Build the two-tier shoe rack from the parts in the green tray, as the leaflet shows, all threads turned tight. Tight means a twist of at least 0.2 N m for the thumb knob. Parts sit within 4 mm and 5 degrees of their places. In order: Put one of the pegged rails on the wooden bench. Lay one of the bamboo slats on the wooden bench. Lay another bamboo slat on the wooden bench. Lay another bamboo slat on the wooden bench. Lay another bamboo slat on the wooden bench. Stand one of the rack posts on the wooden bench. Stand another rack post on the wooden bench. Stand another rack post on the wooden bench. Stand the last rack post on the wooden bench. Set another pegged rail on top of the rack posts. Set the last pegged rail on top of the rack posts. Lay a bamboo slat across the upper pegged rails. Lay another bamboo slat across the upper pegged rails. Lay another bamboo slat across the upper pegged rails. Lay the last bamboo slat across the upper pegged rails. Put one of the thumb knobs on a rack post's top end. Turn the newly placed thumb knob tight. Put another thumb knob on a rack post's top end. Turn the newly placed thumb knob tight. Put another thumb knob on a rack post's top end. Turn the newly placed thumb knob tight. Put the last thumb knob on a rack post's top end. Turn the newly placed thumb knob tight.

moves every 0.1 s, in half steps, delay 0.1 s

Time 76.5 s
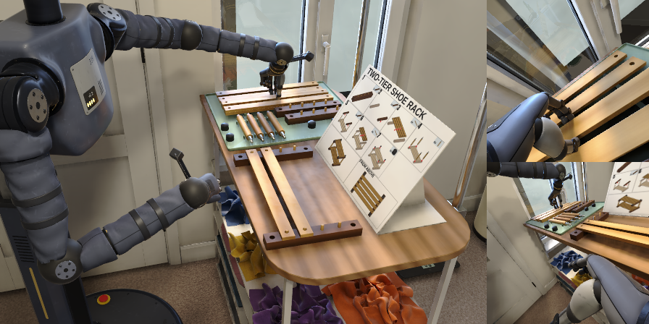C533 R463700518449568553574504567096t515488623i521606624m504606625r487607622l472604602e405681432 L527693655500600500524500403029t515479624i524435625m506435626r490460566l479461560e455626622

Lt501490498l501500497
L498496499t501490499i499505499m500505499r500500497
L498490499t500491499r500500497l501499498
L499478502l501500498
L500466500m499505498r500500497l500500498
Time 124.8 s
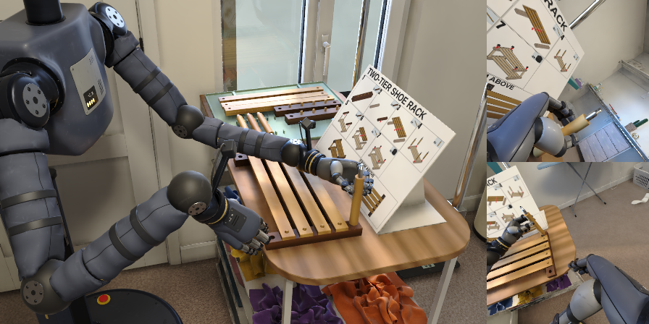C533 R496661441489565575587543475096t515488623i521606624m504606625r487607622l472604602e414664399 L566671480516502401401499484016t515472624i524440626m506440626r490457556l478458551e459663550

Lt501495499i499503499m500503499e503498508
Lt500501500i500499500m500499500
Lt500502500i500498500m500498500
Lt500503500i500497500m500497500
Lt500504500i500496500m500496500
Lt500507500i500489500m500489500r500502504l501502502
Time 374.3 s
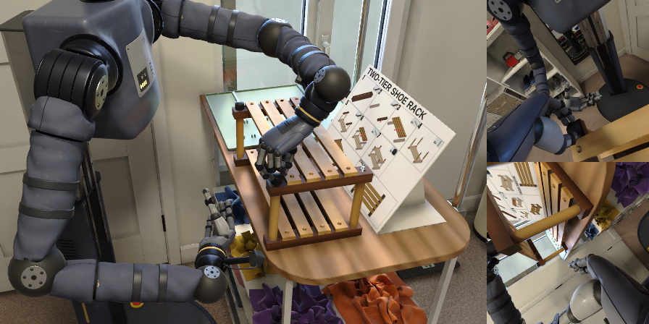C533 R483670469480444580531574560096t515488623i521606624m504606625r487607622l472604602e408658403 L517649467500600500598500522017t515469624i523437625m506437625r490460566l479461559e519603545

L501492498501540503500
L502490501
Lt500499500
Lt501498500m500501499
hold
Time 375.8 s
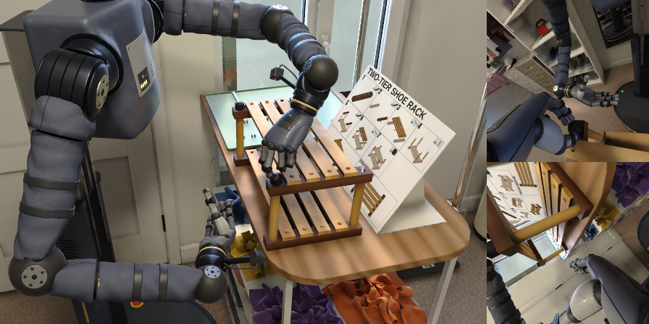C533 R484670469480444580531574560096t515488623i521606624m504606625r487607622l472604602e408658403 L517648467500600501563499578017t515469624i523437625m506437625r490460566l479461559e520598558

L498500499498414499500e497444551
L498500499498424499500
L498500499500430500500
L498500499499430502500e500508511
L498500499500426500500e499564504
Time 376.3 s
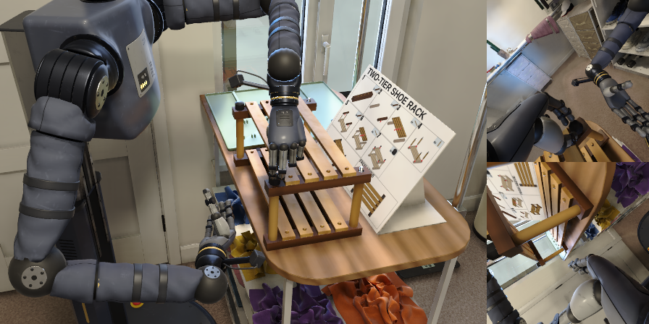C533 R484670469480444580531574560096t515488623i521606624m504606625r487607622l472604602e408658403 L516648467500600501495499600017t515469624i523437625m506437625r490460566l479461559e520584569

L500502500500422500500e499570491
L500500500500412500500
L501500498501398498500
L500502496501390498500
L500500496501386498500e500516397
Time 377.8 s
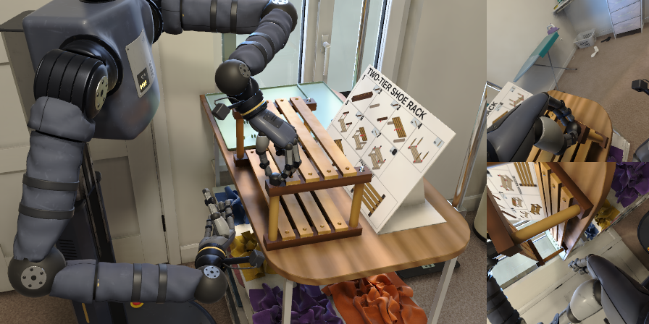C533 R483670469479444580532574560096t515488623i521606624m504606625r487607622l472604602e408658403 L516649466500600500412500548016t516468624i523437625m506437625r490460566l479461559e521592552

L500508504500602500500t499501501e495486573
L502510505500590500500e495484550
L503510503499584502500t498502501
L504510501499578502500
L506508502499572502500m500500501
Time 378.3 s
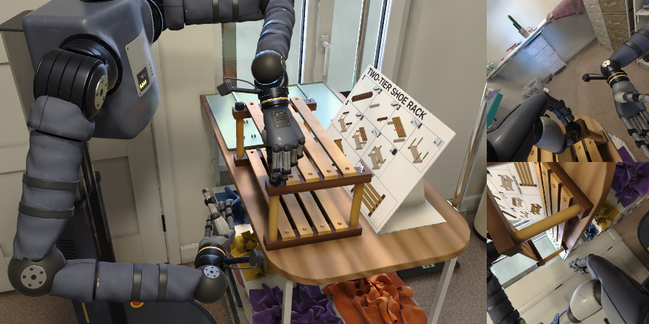C533 R483670469479444580532574560096t515488623i521606624m504606625r487607622l472604602e408658403 L516649467500600501479499598016t516468624i523437625m506437625r490460566l479461559e520587568

L504508501499572502500t498503501i501501501
L503508499497576501500e500572485
L502508501497582501500t497503500e497596469
L504510501499590502500e497574447
L502510501500600500500i499500499e500538425
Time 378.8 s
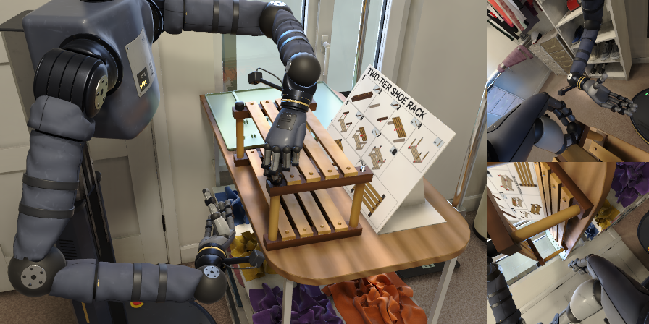C533 R483670469480444580532574560096t515488623i521606624m504606625r487607622l472604602e408658403 L516649467500600500547500588016t515469624i524437626m506437626r490460566l479461559e520598566

L501508498500608500500e499516405
L499508497501610503500m501500500e495496397
L499504497501594503500e493482409
L501494498499554502500t499501501
L502490501
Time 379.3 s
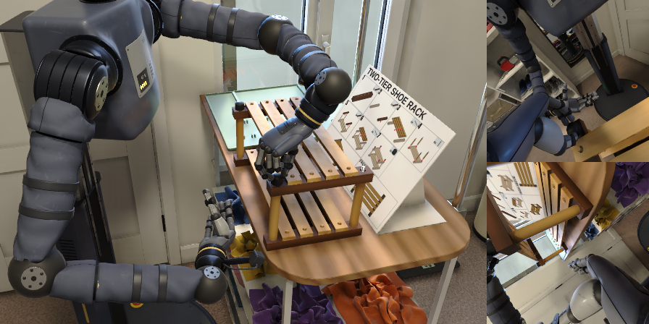C533 R483670469479444580531574560096t515488623i521606624m504606625r487607622l472604602e408658403 L517649466501600500598499520018t514470624i523437625m507437626r490460566l479461559e519600543

Lt500499500
Lm499500499
Lt501498499
hold
hold
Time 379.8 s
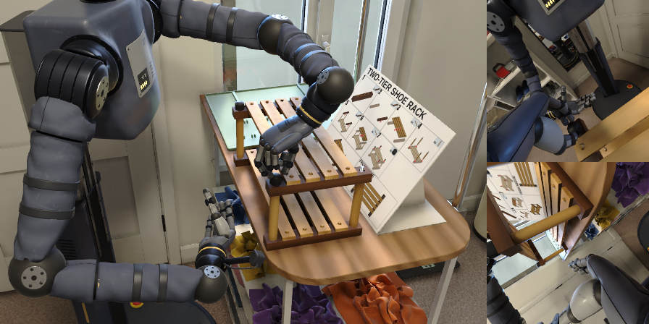C533 R484670469480444580531574560096t515488623i521606624m504606625r487607622l472604602e408658403 L517648467500600500599500517017t514469624i523437625m506437625r490460566l479461559e519599541

Lm500501500
hold
L500500500500490500500
L500500500500452500500
L502502501500414500500e509500587
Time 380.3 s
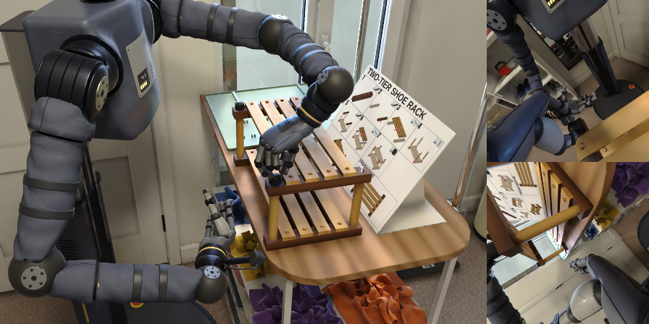C533 R484670469480444580531574560096t515488623i521606624m504606625r487607622l472604602e408658403 L517648466500600500597500524016t515469624i523437625m506437625r490460566l479461559e519599542

L500500504500396500500
L500500506500394500500
L499500502500402500500
L498500499498410499500e498452559
L499500497498416499500
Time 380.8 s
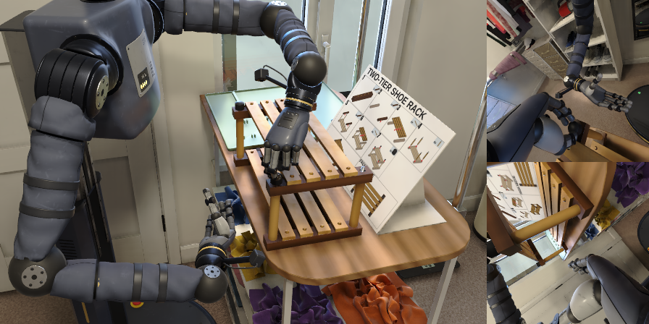C533 R484670469480444580531574560096t515488623i521606624m504606625r487607622l472604602e408658403 L517648467500600501541499591016t515469624i523437625m506437625r490460566l479461559e520597564

L498500499498424499500
Re500502500 L497502501499428502500e499494513
L497500501500424500500e498536506
L500500500500418500500
L501498498500412500500
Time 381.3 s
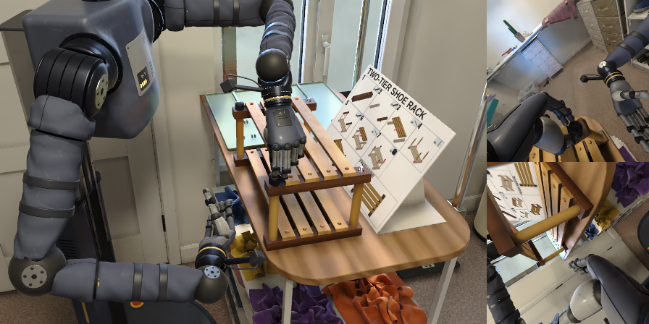C533 R484670469480444580531574560096t515488623i521606624m504606625r487607622l472604602e408657403 L516648467500600500471499596016t515469624i523437625m506437625r490460566l479461559e520592570

L499500497501404498500
L499500497501396498500
L499500497501394498500e503512406
L501500498503392499500
L501500498503392499500e491502393
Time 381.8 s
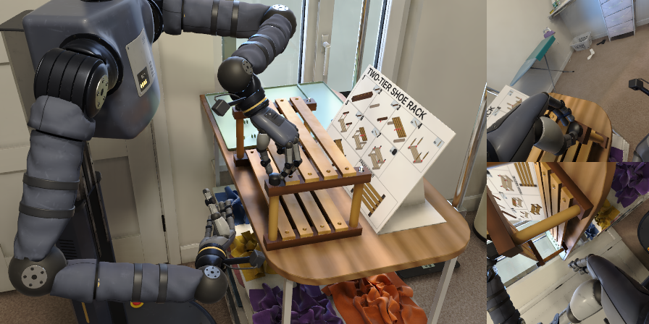C533 R484670469479444580531574560096t515488623i521606624m504606625r487607622l472604602e408658403 L516648467500600499406500535016t515469624i523437625m506437625r490460566l479461559e521597555

L499502497502402501500e486494404
L498508499503440499500
L497514501504490500500
L500512504502546501500e507500537
L502508505502586501500t501501501e514492579
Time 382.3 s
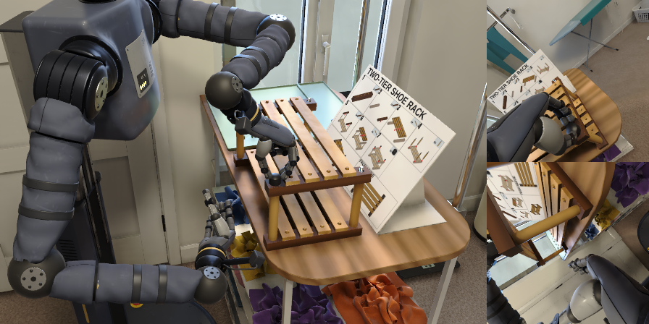C533 R483670469479444580532574560096t515488623i521606624m504606625r487607622l472604602e408658403 L516649466500600500401500487016t515468624i523437625m506437625r490460566l479461559e518598538

L502508505502604501500e513484598
L502510505502610501500e507480602
L500510504502610501500m500500501e502482600
L500510504500608500500t498502501e496484587
L503510503499598502500
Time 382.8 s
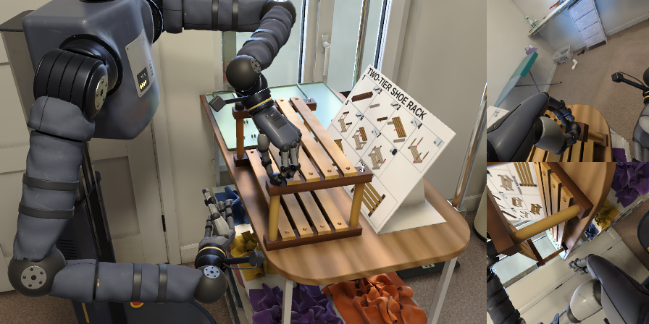C533 R483670469479444580532574560096t515488623i521606624m504606625r487607622l472604602e408658403 L516649466500600501432500573015t517468624i523437625m506437625r490460566l479461559e521593560

L505510504499586502500t498503501
L504510501499580502500t497503501
L504510501499576502500
L506510502500574500500t497503501m501499500
L504510501500576500500e500544489
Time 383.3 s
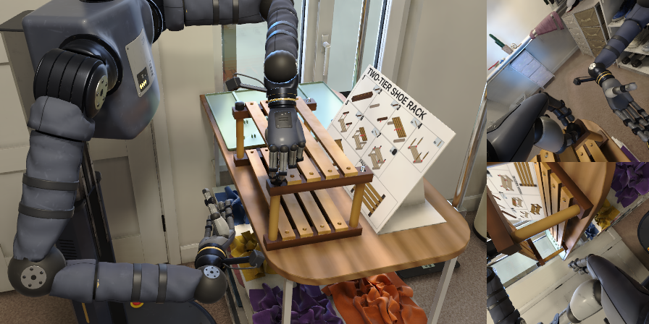C533 R483670469479444580532574560096t515488623i521606624m504606625r487607622l472604602e408658403 L516649467500600501501499600016t516468625i523437625m506438625r490460566l479461559e520589569

L504510500499584502500t497503500e500556472
L504510500499590502500
L504510500499598502500t496504500
L503508499499606502500
L501506498499610502500t498500500i500501500e495508397
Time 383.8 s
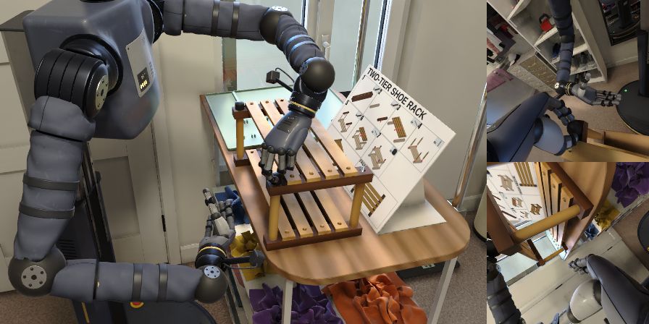C533 R484670469480444580531574560096t515488623i521606624m504606625r487607622l472604602e408658403 L517650467501600500573499568021t514472625i524436625m507437625r490460566l479461559e520599559

L501502498499602502500t499498500m499500500
L501494498499566502500t499498500i500503500m499501500
L500486500t499497500i500504500
L502488501500506500500t500497499i500504499
L501494503t501498499i500503499
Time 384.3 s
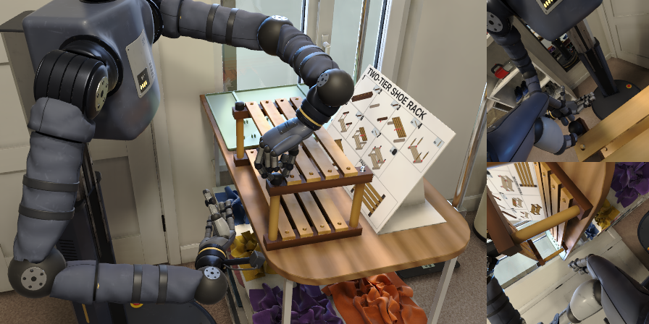C533 R484670469480444580531574560096t515488623i521606624m504606625r487607622l472604602e408658403 L517648466500600500599500516018t513470625i524437626m506437626r490460566l479461559e519599541

Lt502499500i500500499
Li500499500
Lt501500500
hold
L499500502500498500500
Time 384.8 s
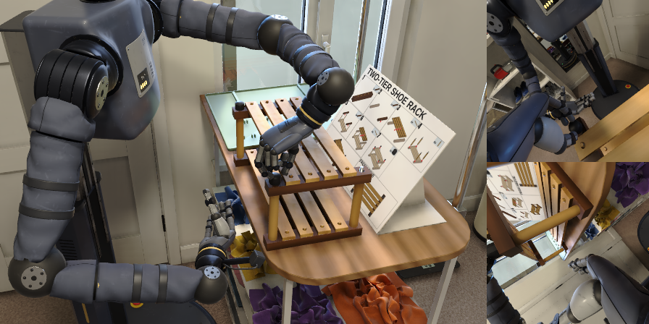C533 R484670469480444580531574560096t515488623i521606624m504606625r487607622l472604602e408658403 L517648466500600500599500515016t515469624i524438625m506437626r490460566l479461559e519599540

L499500502500464500500m501501499e506502535
L499502502500422500500
L500502504500398500500e508500600
L498500506500394500500m500499500
L499500504498400499500m499499501e500476588
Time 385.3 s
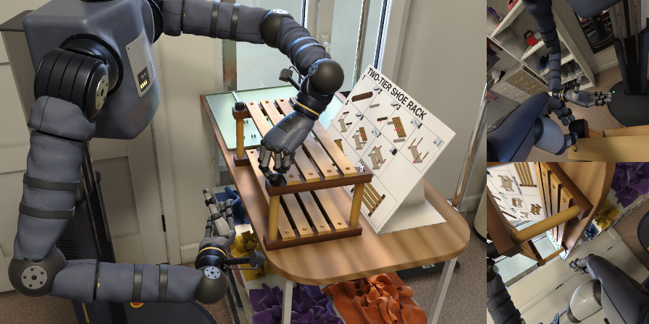C533 R484670469480444580531574560096t515488623i521606624m504606625r487607622l472604602e408658403 L517648467500600501575499566016t515469624i524438625m507438625r490460566l479461559e520599554

L498500499498408499500e499452568
L496500499497414501500
L496500499497422501500
L497500501500430500500
L497500501500430500500e500502506
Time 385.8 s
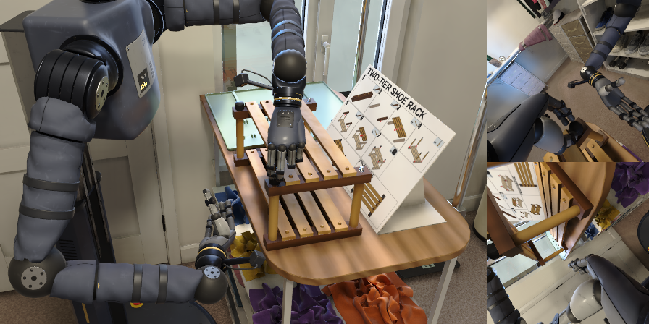C533 R484670469480444580531574560096t515488623i521606624m504606625r487607622l472604602e408658403 L517649467500600500505500600017t515469624i524438625m506437626r490460566l479461559e520588569

L498500499500424500500e498562499
L501500498500416500500e498586488
L503498499500406500500
L499502497501398498500
L497502497501394498500
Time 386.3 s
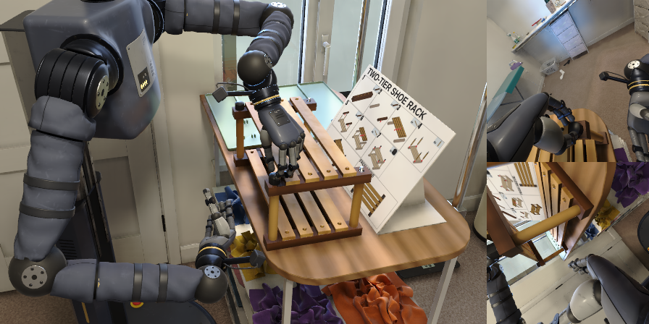C533 R484670469480444580531574560096t515488623i521606624m504606625r487607622l472604602e408658403 L516648467499600500434499575017t515469624i524438625m506437626r490460566l479461559e520598567

L499500497501392498500e499506399
L501500498502392501500e496488395
L500500500502394501500e491462391
L497506501504422500500
L500510500e493494463
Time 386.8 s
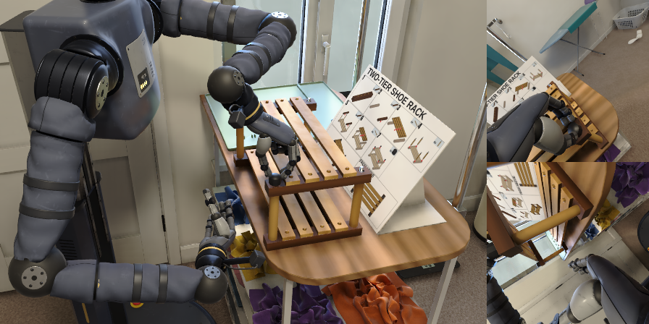C533 R484670469479444580531574560096t515488623i521606624m504606625r487607622l472604602e408658403 L516649466500600498401500489017t515469624i524438625m506437626r490460566l479461559e519598542

L499512502502524501500e504490517
L500510504502574501500e514476563
L502508507502600501500e512488589
L502508505502608501500e508494604
L503510503502610501500t499502501m501501500e502494600
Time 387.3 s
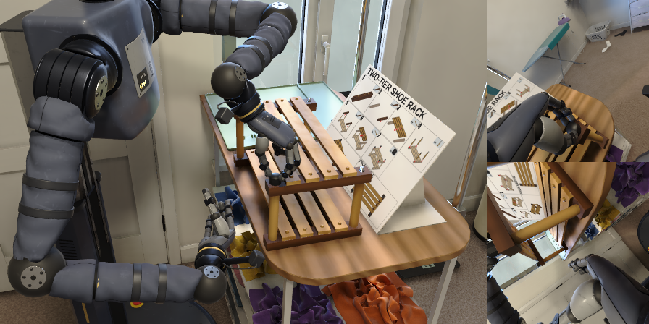C533 R483670469479444580532574560096t515488623i521606624m504606625r487607622l472604602e408658403 L516649466500600500406500535016t516468624i524438625m506437626r490460566l479461559e521594549

L501510503500610500500e496486587
L500510504499600502500i500499500
L502510505499588502500m500501499
L503510503499580502500t498502501
L504510501500576500500t498503501
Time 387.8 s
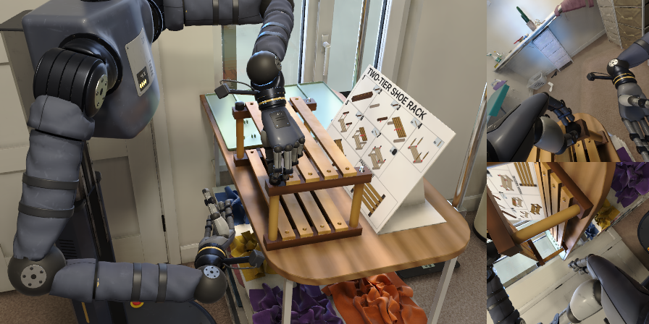C533 R483670469479444580532574560096t515488623i521606624m504606625r487607622l472604602e408658403 L516649467500600501470499595016t516468624i524437625m507437625r490460566l479461559e520589568

L506508500500574500500
L504508500499574502500t497503501e500536494
L504508501499578502500i500501500e500556483
L504508501499584502500e501552466
L504508500499592502500t496501500
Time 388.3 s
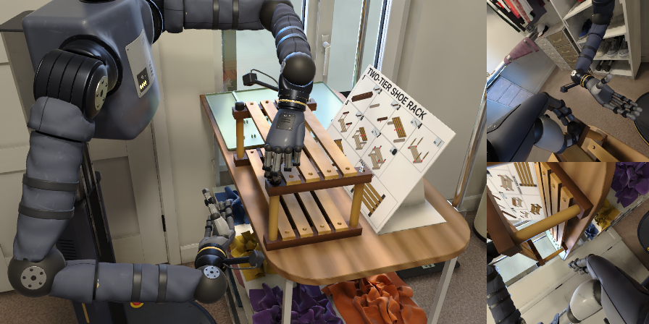C533 R483670469479444580532574560096t515488623i521606624m504606625r487607622l472604602e408658403 L516650467501600501538499593019t516471625i524436625m507437625r490460566l479461559e520594567

L503506499499602502500m500500501
L500504500499608502500t499498499
L500504500499610502500t499498499i499504500e493498398
L501500498499590502500t499498499
L502492501499548502500t499498499i499506499
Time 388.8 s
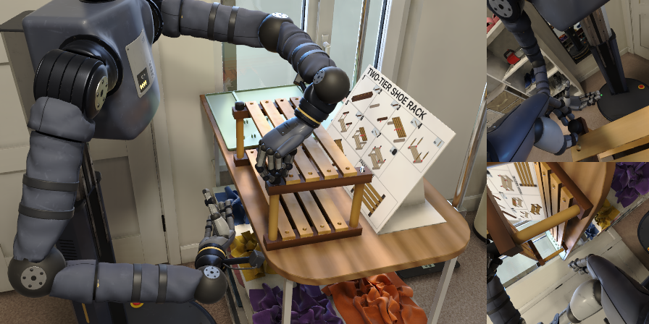C533 R483670469479444580532574560096t515488623i521606624m504606625r487607622l472604602e408658403 L517650466501600500597499526020t514471625i524434626m507438625r490460566l479461559e520600546

L501488503t499498499i499507498m500499500
L503490503t501499500
L501496503i500504499
Li500502499
hold
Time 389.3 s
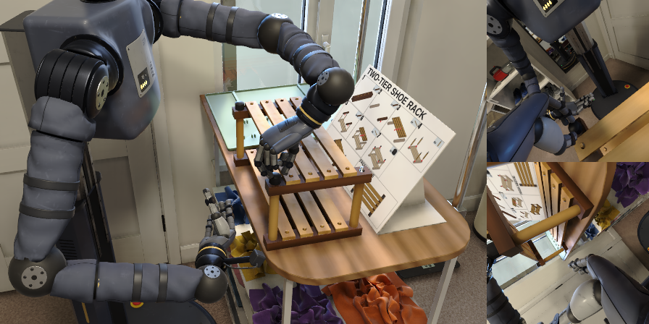C533 R484670469480444580531574560096t515488623i521606624m504606625r487607622l472604602e408658403 L517648467500600500599500514016t514469624i523440625m507437625r490460566l479461559e519598540

Lt501500500i500500499
Lt501501500i500498500
L501500503500476500500t501507500i500490501m500493500
L499502502500436500500t500507500
L499502504500408500500e509500592
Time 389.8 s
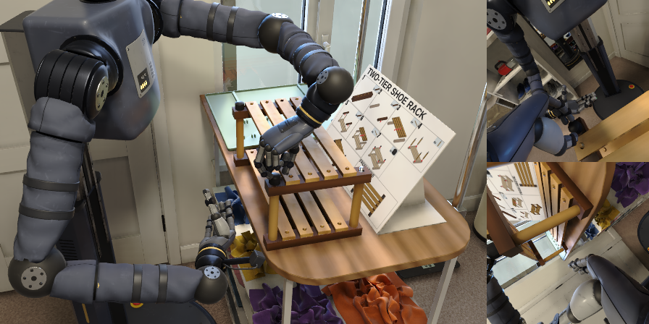C533 R484670469480444580531574560096t515488623i521606624m504606625r487607622l472604602e408658403 L517648467500600500596500527024t515473624i523435625m507433625r490460566l479461559e519598542

L499500504500400500500
L499498502500402500500
L497500501498404499500e498474577
L496498499498410499500e498446559
L496498499498420499500
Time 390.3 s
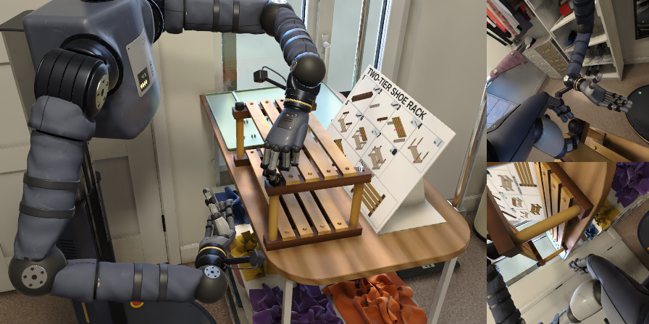C533 R484670469480444580531574560096t515488623i521606624m504606625r487607622l472604602e408658403 L517649467500600501539499592031t515476624i523431625m507430625r490460566l479461559e520596564

L498500499498428499500
L497502501499432502500e498478510
Re498500499 L498500499499430502500e500524506
L500500500500430500500e498568499
L503504499501452498500e498566495
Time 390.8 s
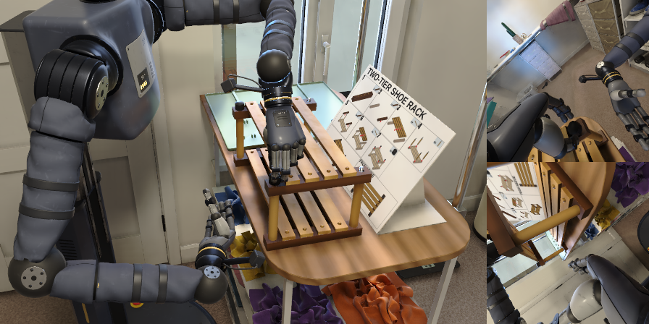C533 R484670469480444580532574560096t515488623i521606624m504606625r487607622l472604602e408658403 L516649467500600500474500597031t515476624i523431625m507430625r490460566l479461559e520588570

L500510500500480500500
L500512500e497524501
L500512500t500497500i500501500m500503500
L500510500t500495500i500504500m500505500
Lt500495500m500505500
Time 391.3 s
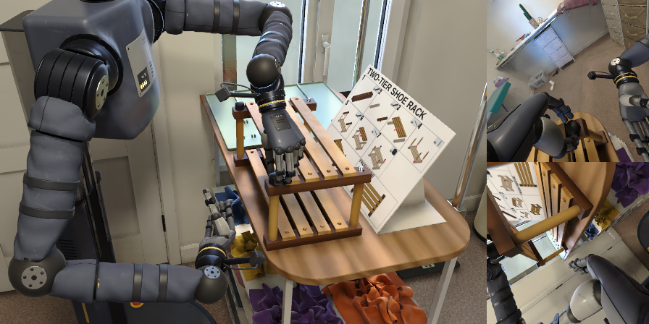C533 R484670469480444580531574560096t515488623i521606624m504606625r487607622l472604602e408658403 L516651467500600500460500592028t515475624i523431625m507431625r490460566l479461559e519599570

Lt500496500i500504500m500506500
Lt500501500i500499500m500506500
Lm500503500
Lt501488497i500505499m499504498r500500499
Lt502476492i499511497m499508495r500500497l500500497
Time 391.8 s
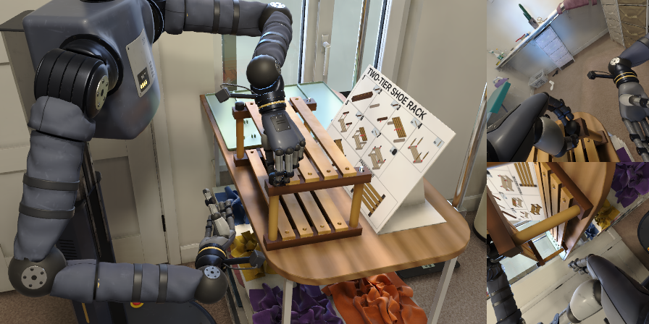C533 R484670469480444580531574560096t515488623i521606624m504606625r487607622l472604602e408658403 L516652467500600500460500592023t515474624i523433625m507437626r490460566l479461559e519599570

Lt502481494i499509498m499507496
L500500500500512500500t502482494m500508496r500500497l501500497
L500502500500528500500t502479493i498511497m500510496r500500497l501499498
L502504501500536500500t502477492i498513496m500511495r500500497l501499498
L500502500500536500500i498514496m500512495r500500497l500500498
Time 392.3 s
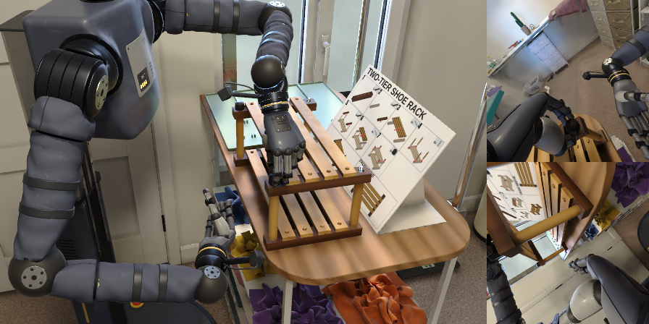C533 R484670469480444580531574560096t515488623i521606624m504606625r487607622l472604602e408658403 L516652467500600500473500596018t516470624i523434625m506437625r490460562l479460555e519599570

L502502501500534500500t502473490i498515495m499513495r500500497l500500498
L502502501498532499500t502471488i498516494m499514494l500500498
L500502500498532499500t502468486i498517494m499515493r500499498l500499498
L500502500500530500500
L500502500500528500500r499499499l500499499e501502492
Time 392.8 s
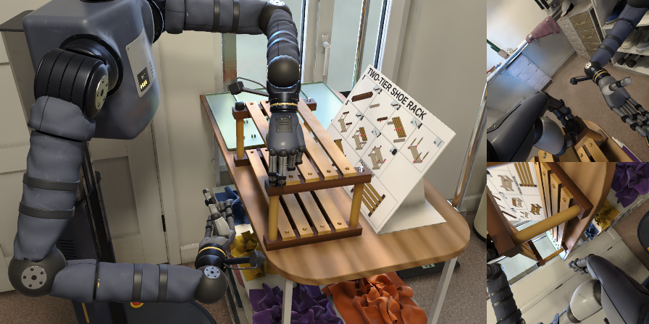C533 R484670469480444580531574560096t515488623i521606624m504606625r487607622l472604602e408658403 L516652467500600500504500600017t516469624i523435625m506438625r491460558l479459552e519598571

L500502500500528500500r499499499l500499499
L500502500500526500500
L499502502499524502500
L499502502500524500500i498518494r500499499
L500502500500522500500
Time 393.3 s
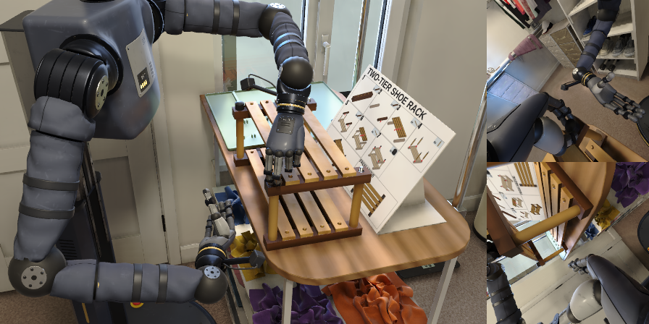C533 R484670469480444580531574560096t515488623i521606624m504606625r487607622l472604602e408658403 L516652467500600500527500596017t516469624i523435625m506438625r490459557l478458551e519600569

L500502500502520501500
L500500500502518501500
L500500500500512500500
hold
hold
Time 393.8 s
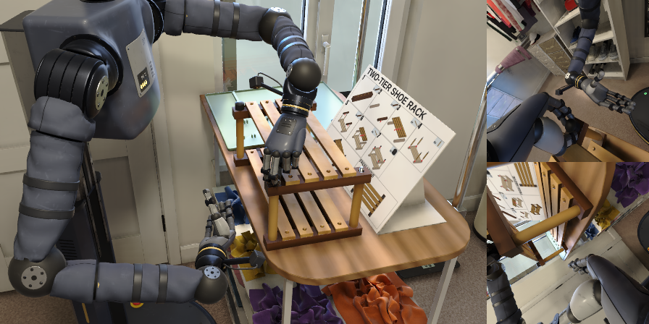C533 R484670469480444580531574560096t515488623i521606624m504606625r487607622l472604602e408658403 L516652467500600500542500591017t516469624i524435625m506438625r490458556l478458551e519602566

hold
hold
L501502503t501469486r500499499
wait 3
L502500501500484500500t500482494i499510497m500509497e501488509
L500498500500472500500t500498500i500501500m500501500
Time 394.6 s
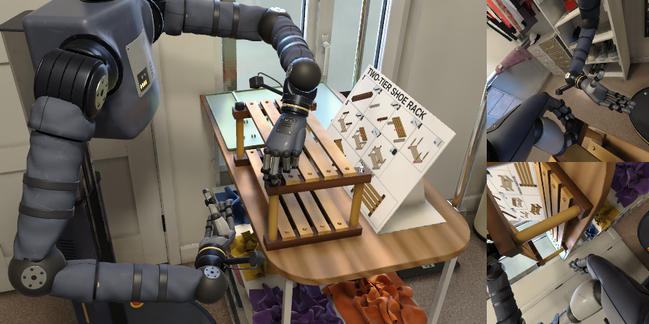C533 R484670469480444580531574560096t515488623i521606624m504606625r487607622l472604602e408658403 L516652467500600500540500592017t515469624i524435625m506438625r490457556l478458551e519602566

L499498502500480500500t501501500i500499500m500499500
L499500502499492502500t501502500i499497500m500498500
Lt501503500i499496500m500497500
Lt501505500i500495500m500495500r500501502l500501501
Lt500505500m500495500r500501504l500502504
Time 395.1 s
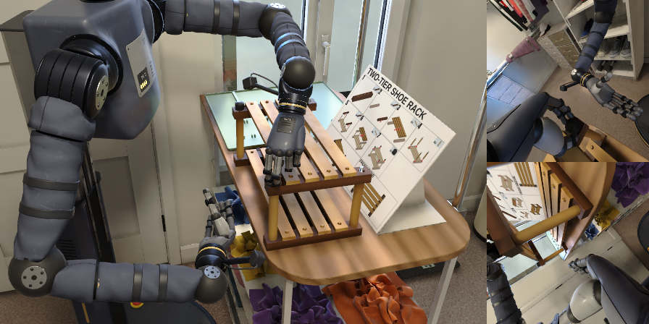C533 R484670469480444580531574560096t515488623i521606624m504606625r487607622l472604602e408658403 L517652467500600500528500596025t515472624i523431626m506434625r490457556l478458551e519600568

Lt500505501i500500499r500502507l500501503
Lt499504501i500501500l501501505
L500500500500494500500i500502500r500500502l500500503
L502500501501468498500m500501500r500500502l500500503
L499500502501440498500t498502500r500500502l500500502e499488514
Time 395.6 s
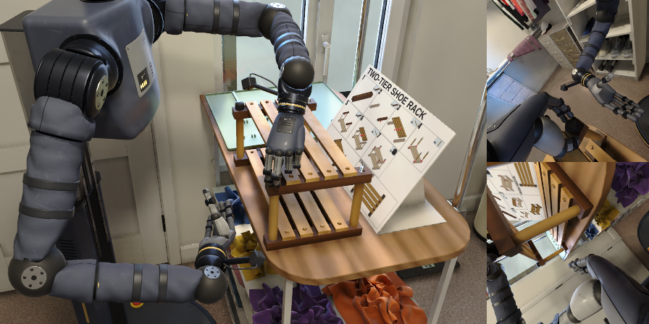C533 R484670469480444580531574560096t515488623i521606624m504606625r487607622l472604602e408658403 L516652467500600500524500597032t516477625i524430625m506430625r490459562l478460557e519599569

L497500501500424500500e493530512
L496500500500414500500t500499500r500500502e487572499
L500498500500428500500t501494500i500505500m500505500l501501501
L501498496498464499500
L501500498t500494500i500505500m500505500
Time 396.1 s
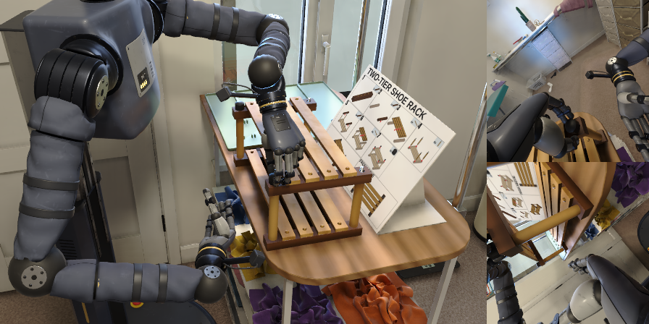C533 R484670469480444580531574560096t515488623i521606624m504606625r487607622l472604602e408658403 L516652467500600500461500592027t515475625i524433626m506433626r490460566l479461559e517607570

Lt500495500i500506500m500505500
Lt500500499i500501500m500505500
Lm500506500
Lt501485496i498508497m500505497r500500499l500500499
Lt502472491i498514496m500509495r500500497l500500498
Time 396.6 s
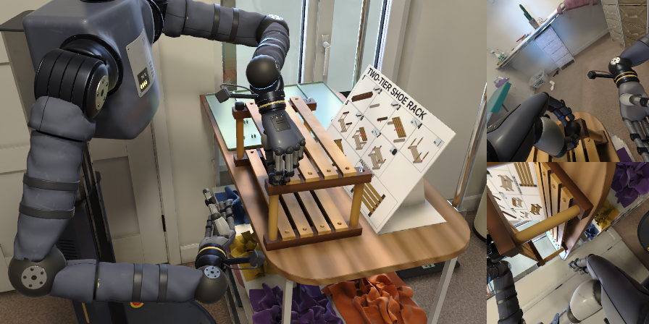C533 R484670469480444580531574560096t515488623i521606624m504606625r487607622l472604602e408658403 L516652467500600500460500592021t515474624i524435626m506439626r490460566l479461559e517608570

Lt503472491m500509495l501500497
Li498514496m500510495r500500497
L500500500500508500500t503476491m499511495r500500497l501499497
L500502500500524500500r500500497
L500504500500534500500r500500497l500500498
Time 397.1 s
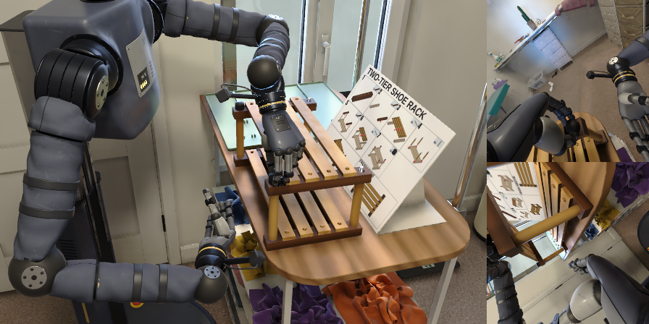C533 R484670469480444580531574560096t515488623i521606624m504606625r487607622l472604602e408658403 L516652467500600500465500594017t515470624i524436626m506439625r490460561l480461555e517608570

L502502501500536500500t502476492i497515495r500500497l500500498
L502502501500534500500t502473490i497517494m500512494l500500498
L500502500500534500500t503470488i497518494m500514494r499499498l500499498
L502502501499532502500t503467486i497520493m500515493
L502502501499530502500l500499499
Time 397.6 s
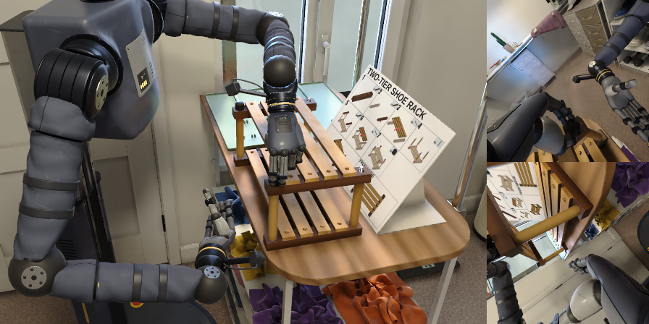C533 R484670469480444580531574560096t515488623i521606624m504606625r487607622l472604602e408658403 L516652467500600500496500600017t516470624i524436626m506439625r490459557l479460552e518606571

L499502502500530500500r500499499l500499499
L499502502500528500500
L500502500500526500500
L500502500500524500500r500498499l500499500
L501502503502524501500
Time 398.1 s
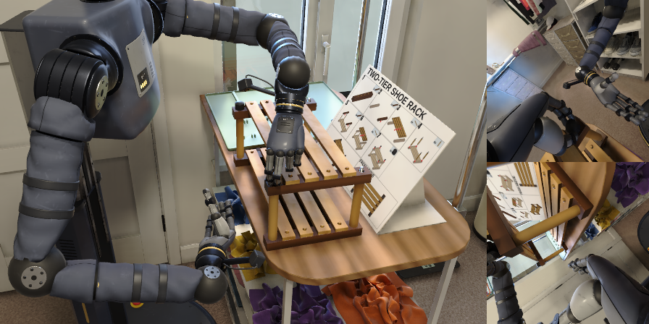C533 R484670469480444580531574560096t515488623i521606624m504606625r487607622l472604602e408658403 L516652467500600499522500598017t516470624i525437626m507439625r490458556l478459551e518606569

L501502503502522501500
L500502500500520500500
L500502500500518500500
L502502501500514500500
L502502501
